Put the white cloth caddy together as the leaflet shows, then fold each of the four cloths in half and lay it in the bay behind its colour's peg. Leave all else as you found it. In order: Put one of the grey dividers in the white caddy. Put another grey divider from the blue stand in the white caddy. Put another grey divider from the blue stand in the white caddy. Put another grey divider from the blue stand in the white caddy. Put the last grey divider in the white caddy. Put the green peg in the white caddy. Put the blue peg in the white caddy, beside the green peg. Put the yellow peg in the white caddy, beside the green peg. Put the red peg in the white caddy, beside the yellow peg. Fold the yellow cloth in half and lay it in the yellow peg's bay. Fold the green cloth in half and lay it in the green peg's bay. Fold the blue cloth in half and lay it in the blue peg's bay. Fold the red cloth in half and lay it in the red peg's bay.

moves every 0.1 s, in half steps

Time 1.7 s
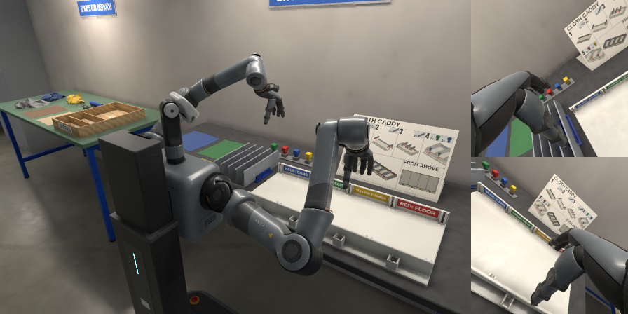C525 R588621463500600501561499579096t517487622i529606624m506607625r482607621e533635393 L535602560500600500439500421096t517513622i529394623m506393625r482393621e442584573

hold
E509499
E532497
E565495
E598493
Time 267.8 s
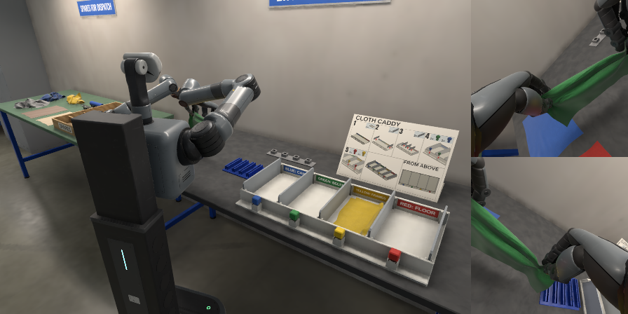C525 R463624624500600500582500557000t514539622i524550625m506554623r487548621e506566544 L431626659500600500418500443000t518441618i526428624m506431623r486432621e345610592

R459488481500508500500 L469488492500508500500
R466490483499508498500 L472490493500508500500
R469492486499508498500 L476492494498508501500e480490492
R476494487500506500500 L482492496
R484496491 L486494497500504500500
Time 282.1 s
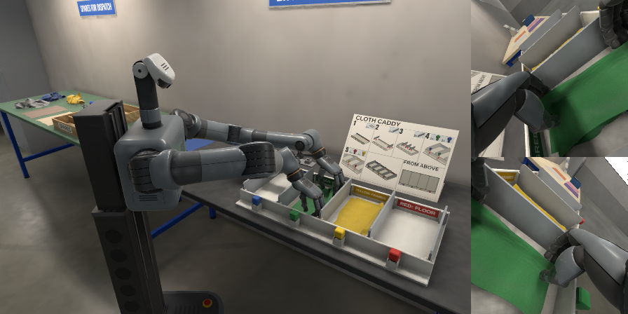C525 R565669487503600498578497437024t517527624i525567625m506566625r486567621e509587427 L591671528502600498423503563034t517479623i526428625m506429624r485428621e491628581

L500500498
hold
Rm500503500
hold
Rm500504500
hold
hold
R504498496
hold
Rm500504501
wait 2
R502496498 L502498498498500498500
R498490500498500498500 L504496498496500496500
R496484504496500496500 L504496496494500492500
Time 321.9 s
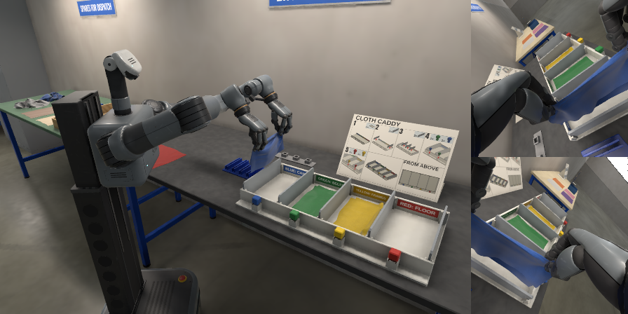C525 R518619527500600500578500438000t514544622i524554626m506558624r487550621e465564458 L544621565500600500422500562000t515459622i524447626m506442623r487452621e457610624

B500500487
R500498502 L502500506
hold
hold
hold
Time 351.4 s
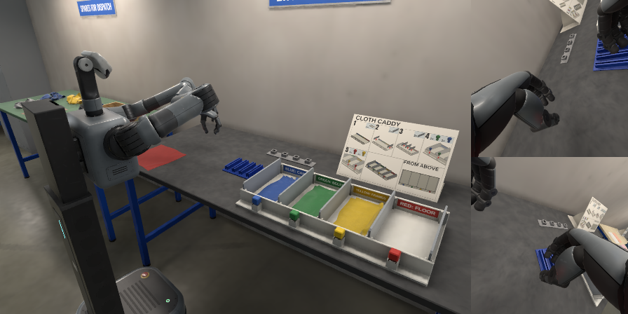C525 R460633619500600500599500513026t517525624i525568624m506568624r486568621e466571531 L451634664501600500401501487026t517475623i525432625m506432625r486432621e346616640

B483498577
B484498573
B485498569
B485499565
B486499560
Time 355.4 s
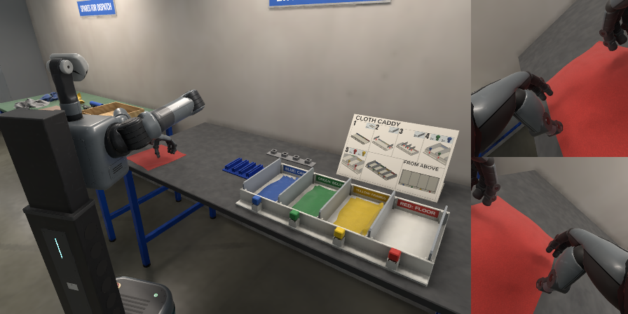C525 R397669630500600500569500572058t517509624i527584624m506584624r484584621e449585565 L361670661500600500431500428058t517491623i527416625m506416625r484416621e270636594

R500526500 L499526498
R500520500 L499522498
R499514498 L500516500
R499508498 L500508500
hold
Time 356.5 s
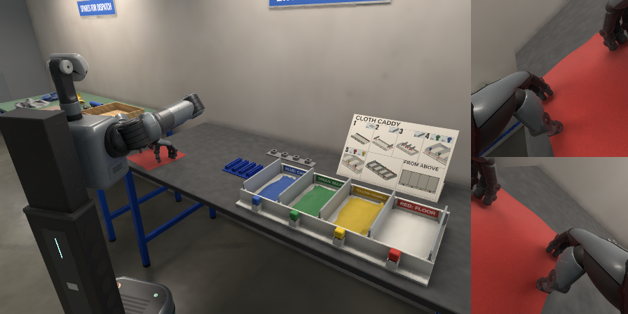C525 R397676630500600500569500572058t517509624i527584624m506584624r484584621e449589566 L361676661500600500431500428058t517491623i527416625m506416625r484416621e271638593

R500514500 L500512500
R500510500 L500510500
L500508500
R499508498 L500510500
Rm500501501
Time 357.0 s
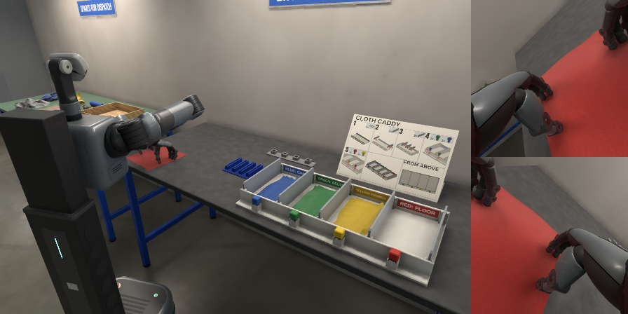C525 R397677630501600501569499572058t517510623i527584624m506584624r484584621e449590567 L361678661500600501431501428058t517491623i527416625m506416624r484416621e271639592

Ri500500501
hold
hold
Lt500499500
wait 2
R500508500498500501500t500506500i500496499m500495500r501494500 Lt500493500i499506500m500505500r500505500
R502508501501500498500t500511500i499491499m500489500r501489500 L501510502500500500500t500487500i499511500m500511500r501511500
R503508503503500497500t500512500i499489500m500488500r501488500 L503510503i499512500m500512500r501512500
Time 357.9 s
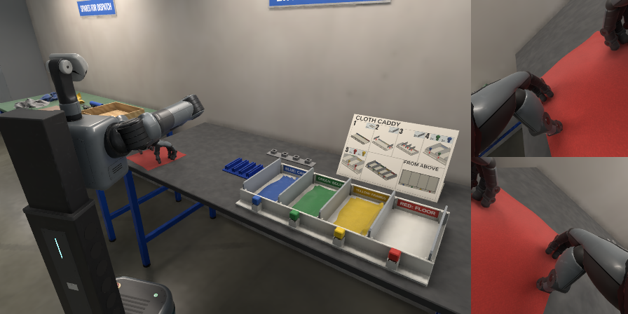C525 R397676630502600502569497572050t516511624i526577624m506577625r485576621e448590567 L361678661500600501431501428050t516489624i526424625m506422624r485424621e271639592

R505508505t501500500i499488500m500488500r501488500 L504510505499500498500t500499500i499512500m500512500r501512500
R510510507t501499500i499488500m500488500r501489500 L507510509i499512500m500512500r501511500
R511510509t501508499i500498499m500499499r500496500 L507510510t501493500i500502500m500501500r500504500
R508508508t502526497i500493498m500498498r500499500 L507508509t502475496i499508497m500502498r500501500
R508508506t501503500i500496500m500497500r500498500 L504508507t503460491i499513495m500505497r500501500
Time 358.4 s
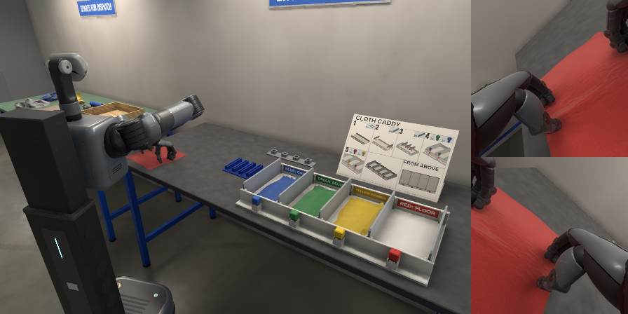C525 R398677631502600502569497572032t516517623i525565623m506567623r486566621e449590567 L362678662501600501431501428027t517479623i525437623m506433623r486434621e272639593

R508508508t501513499i499492499m500494500r501494500 L507510509t504460489i499516494m500509497r500502500
R508508508t502523495i499486496m500489498r501492500 L507506509t503476491i499513496m500510498r500505500
R508508506t504536490i498482493m500488496r501493500 L504502505t501487495i499510497m500508499r501506500
R508506508t504533490i499485495m500489497r501494500 L504504505t502489496i499512496m500506499r501506500
R506502507t502518493i499489497m500491498r501493500 L506506507t502491498i499512497m500505500r501506500
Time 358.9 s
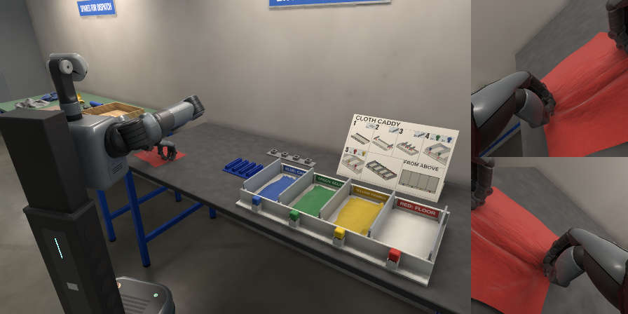C525 R400677633502600503569497572000t518539619i524551621m506553621r487555621e449590567 L364679664502600501431502428000t518455617i524447621m506444621r486442621e273639593

R505504505t502513496i499489497m500493499r501493500 L504506505t501494499i499509498r500506500
R505506505t501508499i499491498m500494500r501494500 L504508505t501498501i500505500m500503501r500505500
R505508505t501503500i499494499m500495500r500496500 L504508507t500501501i500503500m500502501r500505499
R505510505t501501501i500495500m500495500 Lt500503502i500502500
R505510503t500500501 Lt500503502i500501501m500500501r500503500
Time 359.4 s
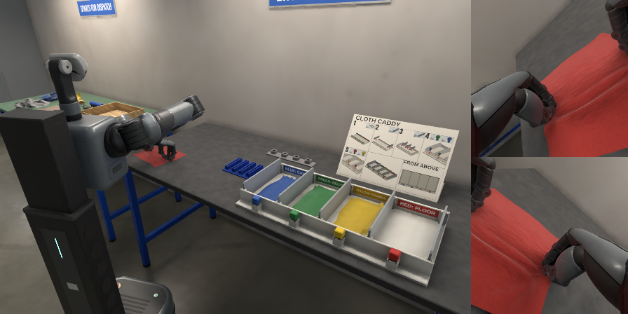C525 R401677634502600503569496572000t517536621i524548623m506548624r487548621e449590566 L365678664502600501431502428000t517459620i524449623m506447623r487449621e275639594

Rt500499501i500497500m500497500 L501510504t500504502i500500501
Rt500498501m500498500 Lt501504502i500499501r500502500
Rt500498501i500499500 Lm500500501r500502500
Rt500497501m500499500 Lt500504502i500498501
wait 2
R501508498 L498510501m500500501
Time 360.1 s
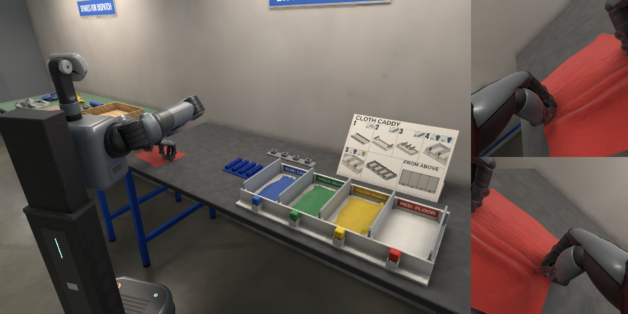C525 R401677634502600503569496572000t517535622i523547624m506547624r487548621e449590566 L365678665502600501431502428000t517461622i524450624m506448624r487452621e275639594

R502502499496500501500t500497501 L498502501499498502500
R502494499494498502500 L498494501497498505500
R500484500m500500501 L501486502
R500480500 L500482500i500501500m500501500
R499486498 L499486498
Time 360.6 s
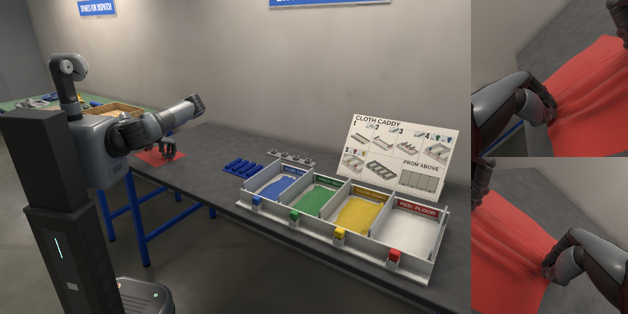C525 R401674634501600501569498573000t517532623i523546624m506547625r487548621e450589565 L365675665499600500431500427000t516464623i524449624m506448625r487452621e275638595

Rt500502501i501513502m500513500r499512500 Lt500502500i501491500m500492500r499489500
Rt500499501i501516502 Lt500505500i501487501m500489500r499485500
Rt500499500i501514501m500512500 Li501490500r499487501
Rm500507500r499506500 Lr499494500
Rt500502500i500500499m500501500r500501500 Lt501500500i500500499m500499500r500499500
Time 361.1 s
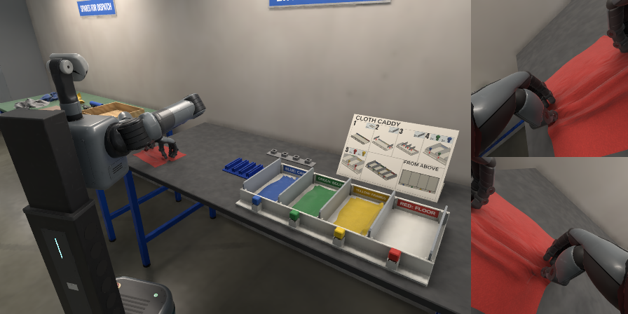C525 R401673634501600501568498573014t517531623i525562625m506562625r486561621e450588565 L365675665499600500431500427015t516469623i525438624m506438625r486437621e275637595

R499500498t500497500i500504499m500504500r500505500 L499500498t500505500i500495500m500495500r500495499
R497500497t500491500i501509500m500509500r499509500 L497500497501500498500t500510500i501489500m500490500r499490500
R495500495502502499500t500488500i501512500m500512500r499509500 L496500495t500510500m500490500r499490500
R494500493r499509500 L496500495
R494500493 L495498497t500503500
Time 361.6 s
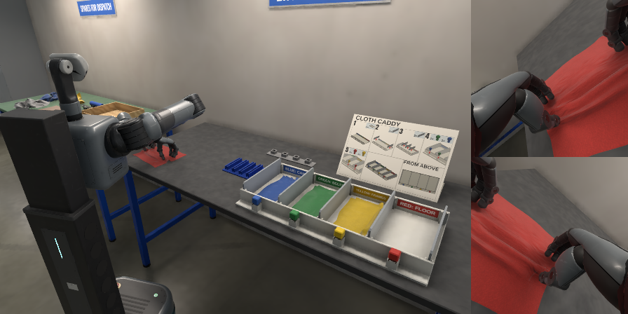C525 R400673633502600502569498572036t517521624i526573624m506573625r485572621e450588566 L364675664501600501431501427035t517479623i526427624m506427625r485427621e274638595

R495500495 L495498495r500499500
R495500495 L496500495
R494500493 L497500497
L497500497
R497500497
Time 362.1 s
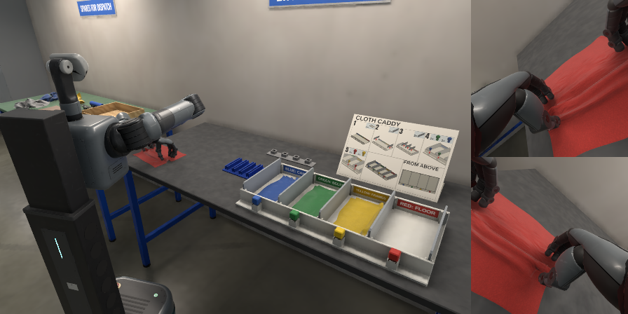C525 R399673631502600502569498572037t517520624i526574624m506574625r485574621e449589566 L363675663501600501431501427037t517480623i526427624m506427625r485426621e273638594

L499502498
R499502498
R500504500 L500504500
R500504500 L500504500
R500504500
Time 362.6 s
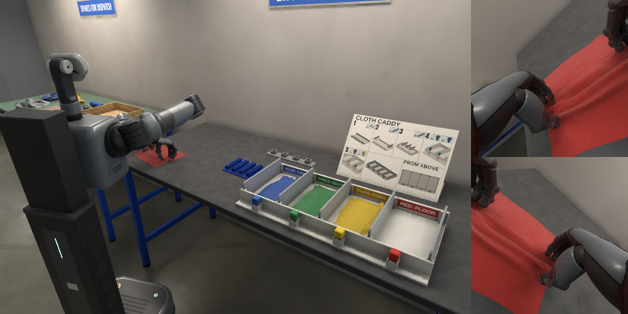C525 R399674631502600502569498572037t517520624i526574624m506574625r485574621e449589566 L363676663501600501431501427037t517480623i526427624m506427625r485426621e273638594

hold
hold
hold
R500502500 L500504500
R500508500 L500508500
R500512500 L500512500
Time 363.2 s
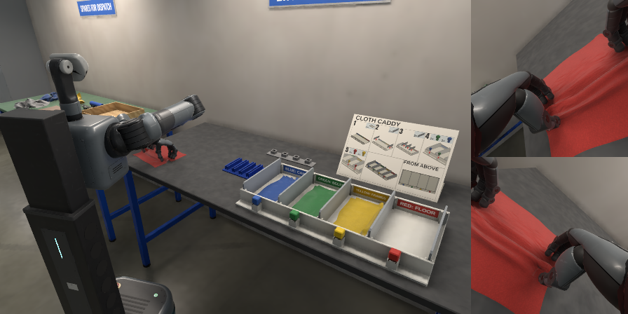C525 R399676631502600502569498572037t517520624i526574624m506574625r485574621e449590566 L363677663501600501431501427037t517480623i526427624m506427625r485426621e273639593

R500512500 L500512500
R500510500 L499510498
L499508498
R502508499
R502506499
hold
R500506500500500500500
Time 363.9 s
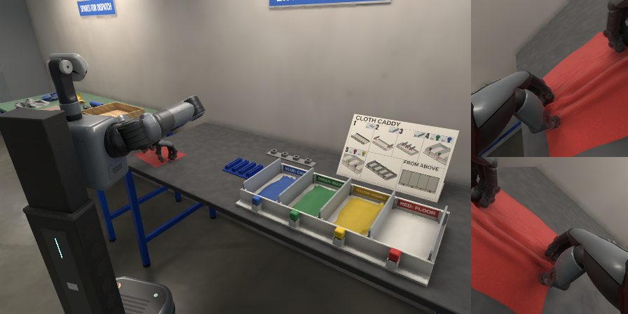C525 R398677631501600502569498572037t517521623i526574624m506574625r485574621e449591566 L363678663501600501431501427036t516480623i526427624m506427625r485426621e273639593

hold
Lt501501501
Rt500498500 Lt501502501i500499501m500499500r500499500
Rt500492500i501506500m500506500r499506500 L498508499t501508500i501493500m500492500r499494500
R499506498t500484500i501511500m500513500r499511500 L495508497t501516500i501488500m500487500r499488500
R496504495t501476499i501515500m500521499r499514500 L495508495t502525499i501484500m500484500r499485500
R494504493t501469498i502517500m500526498r499516500 L494508493t501531497i502483500m500480499r498483500
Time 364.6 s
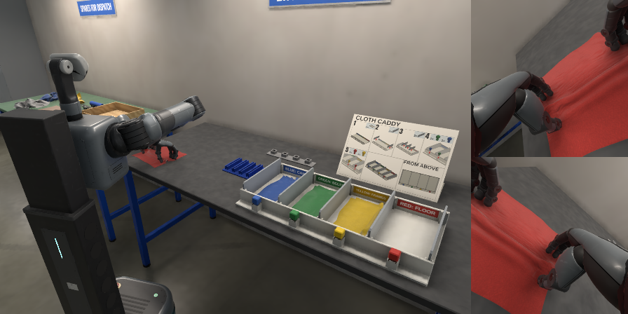C525 R399677631501600502569498572057t517512623i527584625m506586624r484585621e449591566 L363678662501600501431501427057t517489624i527415625m506414625r484415621e272639593

R494506493t501468495i501515500m500524497r499514500 L492508492t501533494i502484500m500476498r499486499
R494504493t500477495m500507500r499510499 L492506492t501527493i501488500m500477498r499487500
R495502497t500490497m500499501 L495504495t500505499m500480498
R498504499t499507503i500502500m500494502r500502500 L497504497t499492503i500497499
R497504497t499513504m500496501 L497504497t499489504m500505501
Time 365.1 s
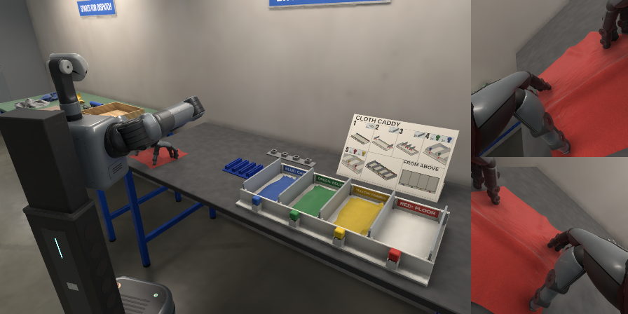C525 R397677630502600502569497572096t517482620i528599625m506603624r483600621e449591567 L361678661501600501431501427096t518517620i529398625m506385622r482396621e270640592

R494504493t499512504i500501500m500495501 L495506495m500510502
R494506493t500508502m500494501 L494506493t499496501m500510502
R496506495t500507502i500499500m500494501 L495506495t499497501
R496506495m500494501 L495506495t500498501m500505501
R496506495t500505501 L492508494t500498501i500497499
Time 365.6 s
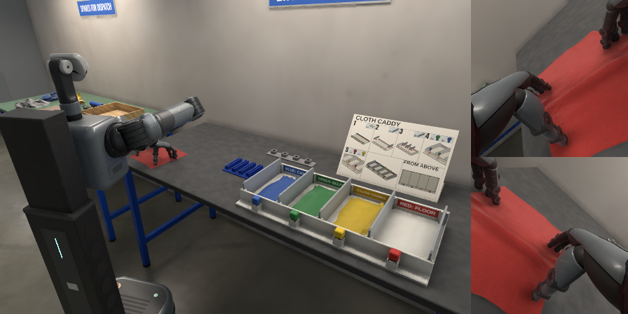C525 R396677628501600502569498572091t517492623i528599625m506601624r483600621e449591567 L360678659501600501431502427096t517509623i529399625m506394624r482396621e269640591

R496508495t500505501m500494501 L492508494i500496499m500504501
R496506495 L492508494t500501499i500498499m500504501
R496506493 L492508494t500503499
R494506493 L492508494t500505498
R494506493 L492508494t500506498
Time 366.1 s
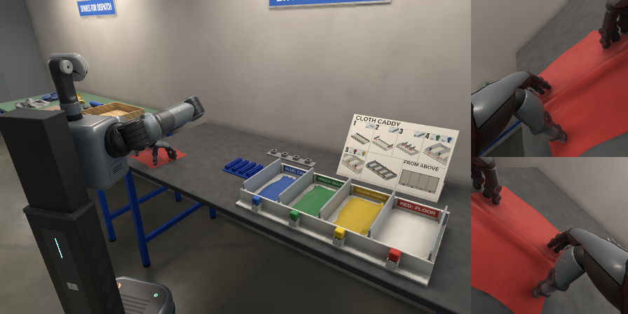C525 R395677627501600502569498572086t517497624i528599625m506599625r483600621e448591567 L359678658501600501431501427094t517506623i529397624m506396625r482396621e268640590

R494506493 L492508494
Rt500498500 L492508494
hold
Rt500495499m500498500 Lt500500499m500505500
Rt500494499m500499500 Lt500499500m500506501
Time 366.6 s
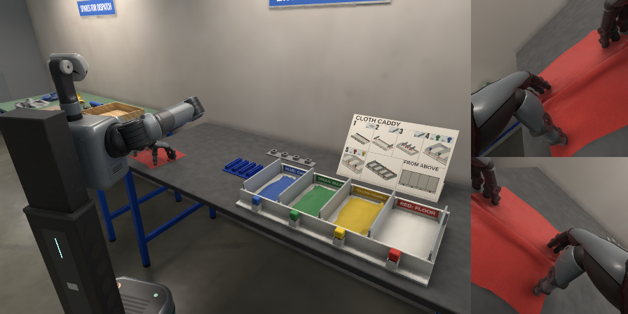C525 R395677627501600502569498572082t517499625i528599625m506597625r483600621e448592567 L358678657501600502431502427096t517510622i529397624m506395624r482396621e266640589

Rt500493498 Lt500497501
Rt500493498m500500499 Lt501495501
Rt501495498 Lm500507501
Rt501496499 Lt501495501
Rm500500501 Lt500497501m500507501
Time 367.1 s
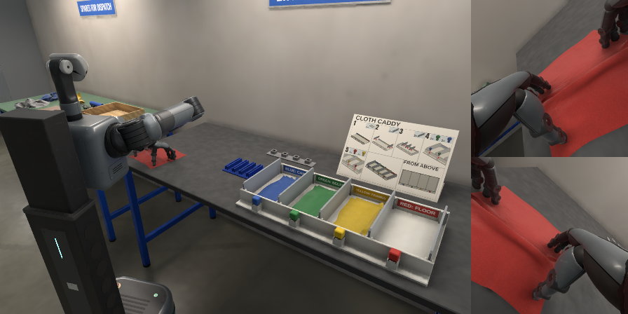C525 R394677627501600502569498572089t517493623i528599625m506599624r483600621e448592567 L358678657501600502431502427095t517507622i529397624m506395624r482396621e266640589

Lm500507501
Lm500507501
hold
Rt500499500
R500498500 L498500501496500501500
R500490500497498503500t499500500 L498492501
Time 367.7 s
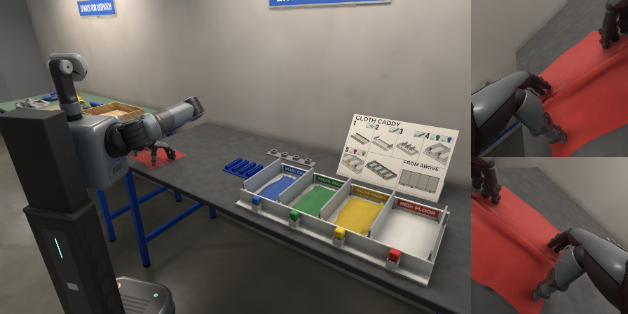C525 R394677626501600501569498573091t517491623i528599625m506599625r483600621e448592567 L358678657501600500431501427091t517506623i529397624m506400625r482396621e266640589

R500484500 L500486500497500503500t500501500
R500482500t500502500m500501499 L501482498t500504500m500499500
R500488500 Lm500495499
Rm500501500 L500496500
R500500500t500501500
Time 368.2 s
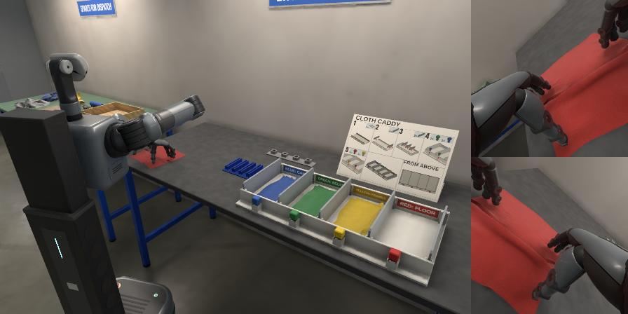C525 R394674627500600501568499573090t517494623i528599625m506600624r483600621e449590566 L358675657500600499431499427096t517509623i529397624m506398624r482396621e267638590

Lm500498500
R502500499t500504500i500498500m500498500r500498500 Lt500496501i500504501m500503500r500501500
R505500503500502500500t500509500i499492500m500492500r501493500 L503498503502502499500t500490500i499510500m500509500r501507500
R506500507t500512500i499488500m500488500r501489500 L507500509504502499500t500486500i499513500m500512500r501511500
R509500510t500506500i499490500m500489500r501489500 L511500511t500489500i499511500m500512500r501511500
R511500511t500505500i500495500m500495500r500496500 L512500513t500497500i500502500m500502500r501509500
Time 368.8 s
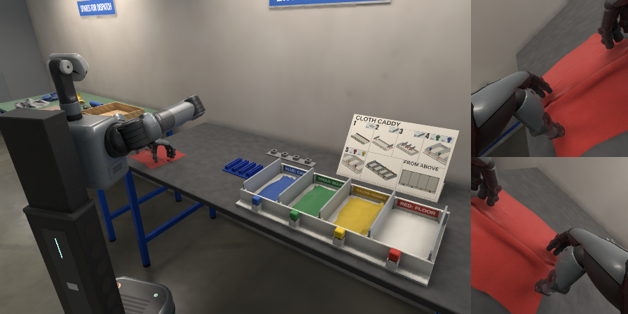C525 R395674628500600500569499572067t517505623i527588625m506589625r484589621e450590566 L359675659500600501431501428070t517496624i527410625m506409624r483407621e268639591

R511500511t500505500i500499500m500500499r500497500 L513500515t500486500i499509500m500506500r501507500
R509500510t500509500i500497500m500499500 L514500513t499497500i500503500m500503500r500502500
R509500510t500501500i500499500 L511500511t500490500i500506500m500504500r500502500
R508500508t500498500 L509500510t500504500i500498500m500501500
R506502507i500501500 L508502508
